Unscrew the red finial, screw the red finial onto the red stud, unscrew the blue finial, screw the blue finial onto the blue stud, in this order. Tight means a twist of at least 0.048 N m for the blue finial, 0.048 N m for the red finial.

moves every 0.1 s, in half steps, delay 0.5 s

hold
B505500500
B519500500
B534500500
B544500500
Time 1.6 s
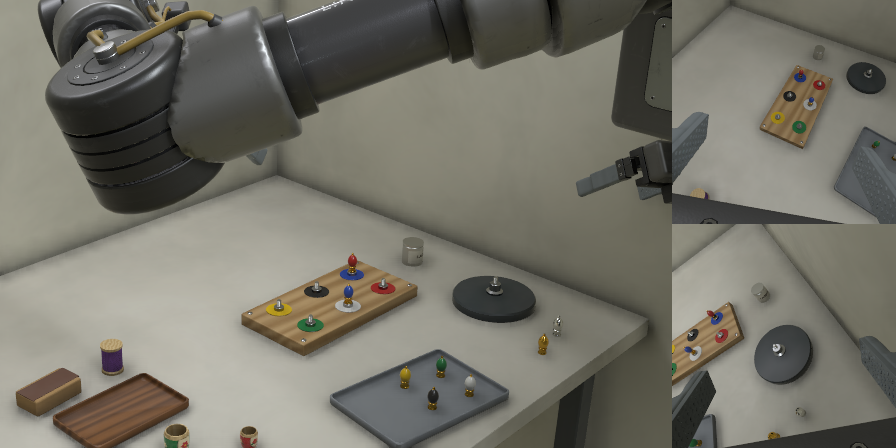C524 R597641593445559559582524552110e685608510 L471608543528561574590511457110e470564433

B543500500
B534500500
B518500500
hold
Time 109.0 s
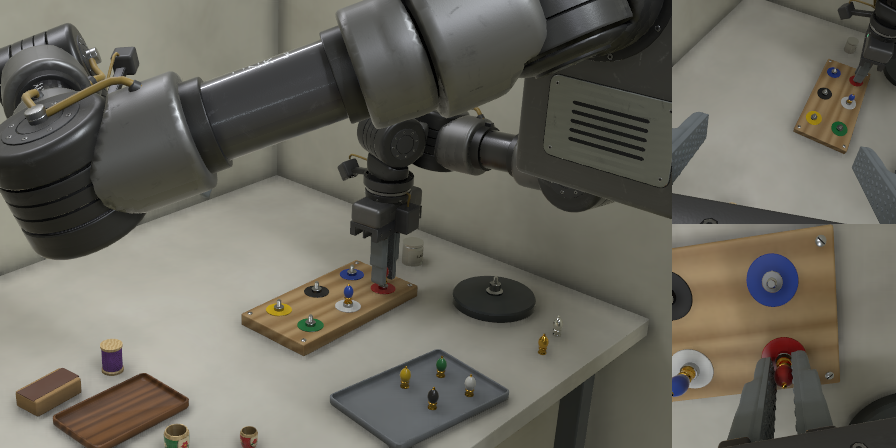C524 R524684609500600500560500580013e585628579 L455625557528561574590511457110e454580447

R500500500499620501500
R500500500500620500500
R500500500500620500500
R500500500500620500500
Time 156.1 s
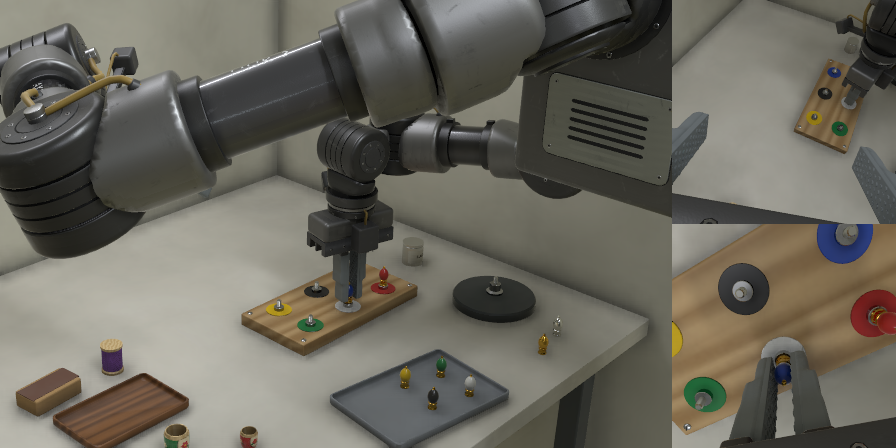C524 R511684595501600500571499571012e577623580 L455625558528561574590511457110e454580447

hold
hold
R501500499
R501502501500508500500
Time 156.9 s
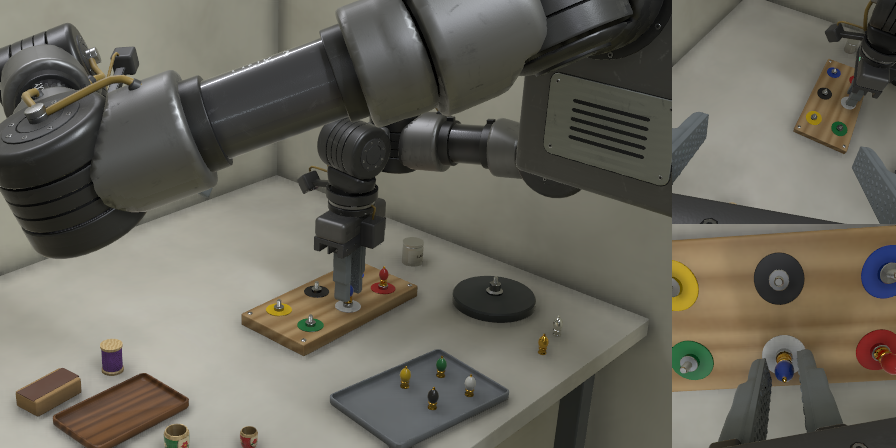C524 R512683595500600500554500584022e577622580 L455624557528561574590511457110e454580447

R501500499500618500500
R499500499501618501500
R500500500501618501500
R501500501500618500500
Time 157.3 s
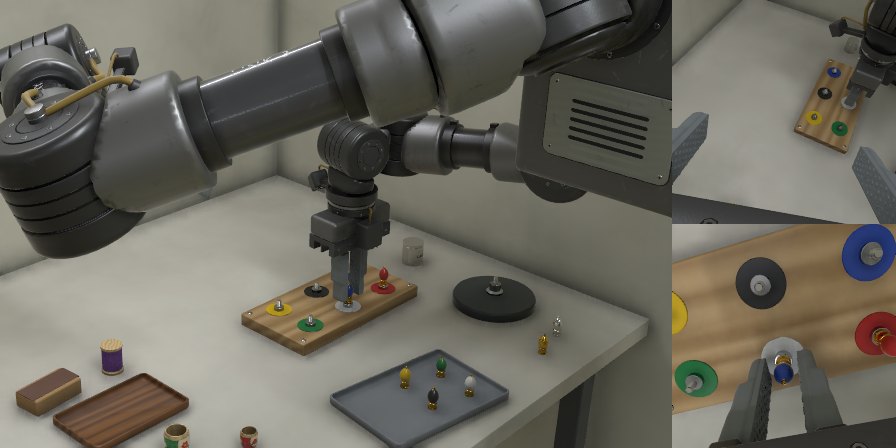C524 R511684595501600500583500556022e579625577 L455625558528561574590511457110e454580447

R500500500500620500500
R500500500500620500500
R500500500500618500500
R500500500500618500500
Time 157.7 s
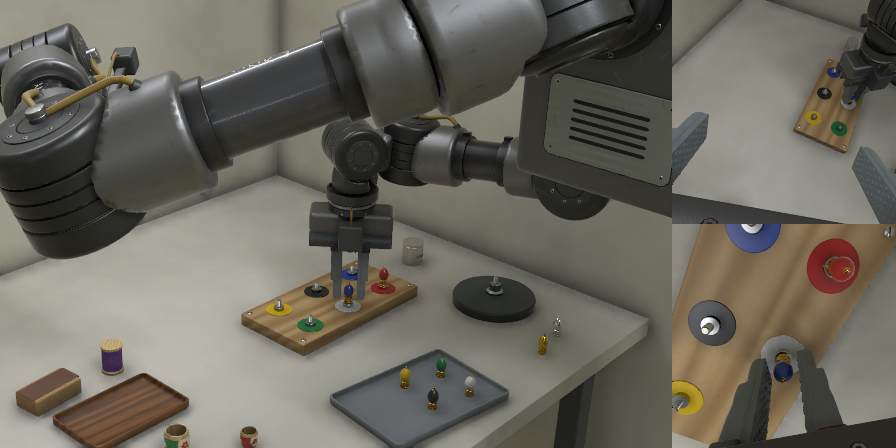C524 R511684595500600500597500476022e583628573 L455625557528561574590511457110e454580447

R500500500501618499500
R500502500501618499500
R500500500500618500500
R500500500500618500500
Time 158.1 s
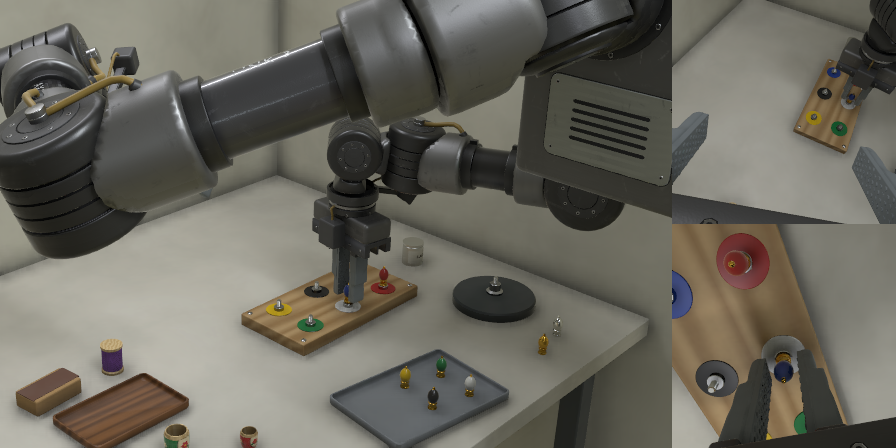C524 R512684595500600499547499411022e585629571 L455625557528561574590511457110e454580447

R500500500500618500500
R500500500500620500500
R500500500500620500500
R500500500500618500500
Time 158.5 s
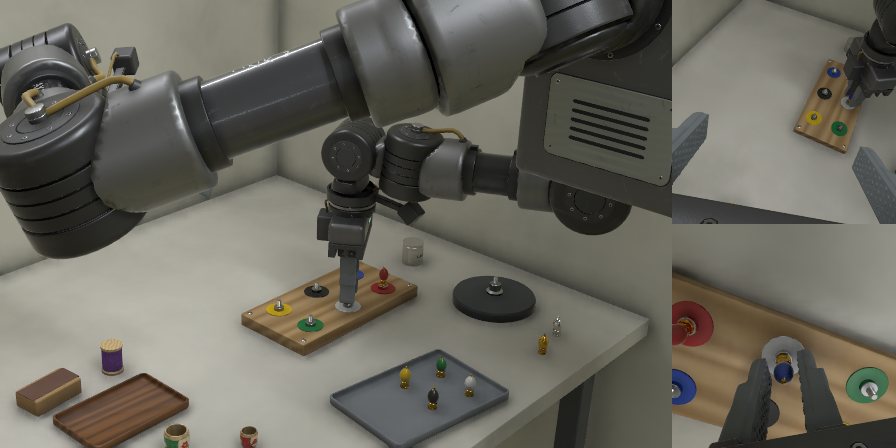C524 R511684595500600500476500403022e585630570 L455625557528561574590511457110e454580447

R500500500500618500500e496498501
R500500500500618500500
R503500500501620499500e504502502
R500498500500620500500
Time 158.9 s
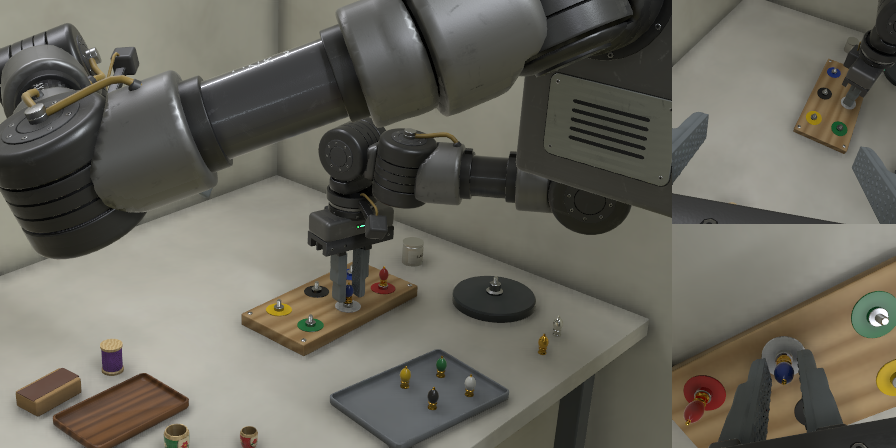C524 R511684595500600500412500453022e584629570 L455625557528561574590511457110e454580447

R503502500500618500500e504502502
R500500500500620500500e501502501
R501502501500620500500e504502502
R499500501500612500500e500500500
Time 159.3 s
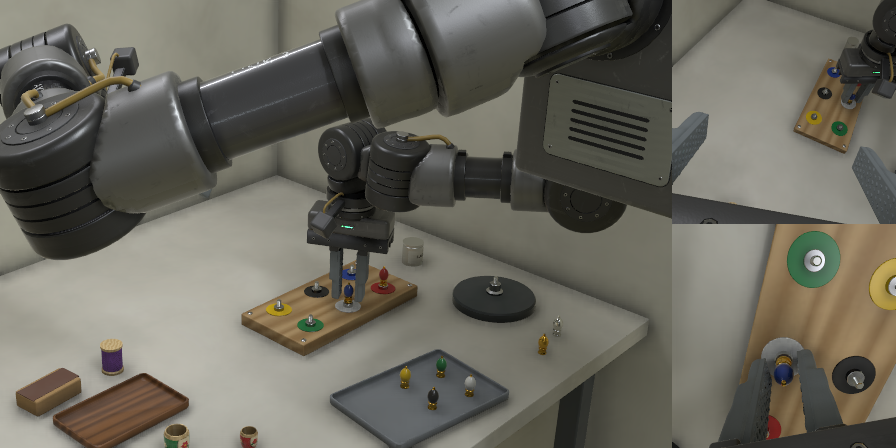C524 R511684595500600500410500544022e582628570 L455625557528561574590511457110e454580447

R500500500500574500500
hold
hold
R501500499500500500479
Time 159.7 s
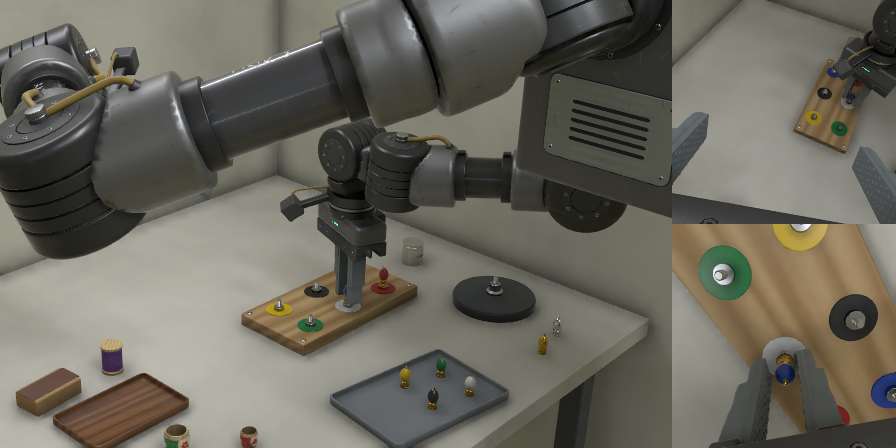C524 R512684595500600500462500593022e582628570 L455625557528561574590511457110e454580447

hold
hold
hold
R500500500500492500500
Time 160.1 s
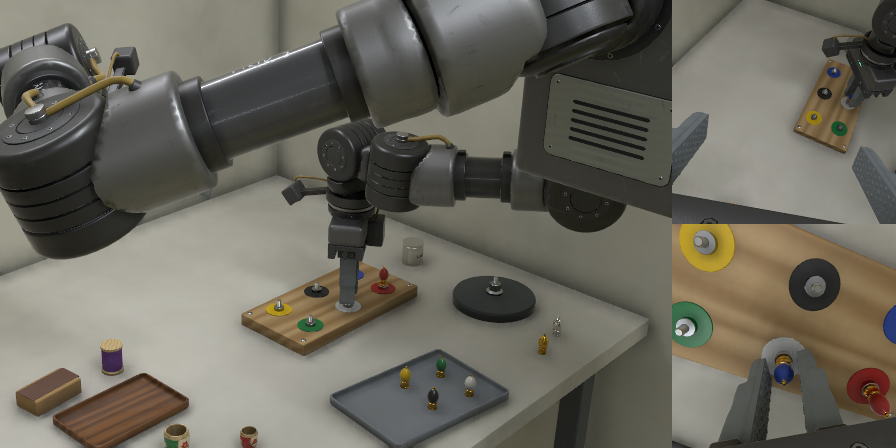C524 R511684595500600500515500599022e582628570 L455625557528561574590511457110e454580447

R500498500500454500500
R500498500500410500500
R500496500500386500500
R500496500500382500500
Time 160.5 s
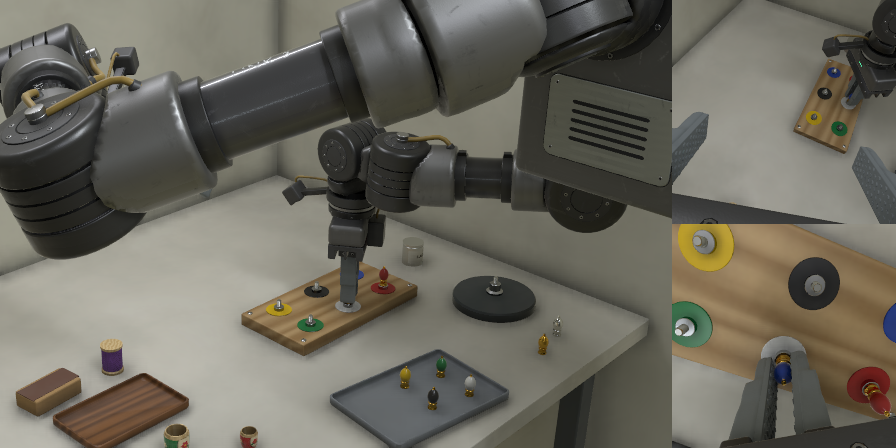C524 R512684595500600500515500599012e582628570 L455625557528561574590511457110e454580447

R500496500500382500500
R500494500500382500500
R500494500500382500500
R500494500500382500500
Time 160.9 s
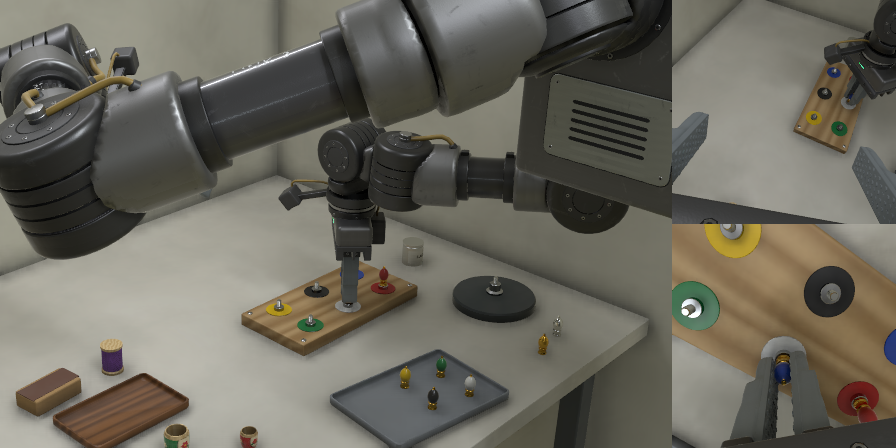C524 R512684595500600500474500596011e584629570 L455625557528561574590511457110e454580447

R499494499500382500500
R501494499500382500500
R501494499500380500500
R501494499500380500500
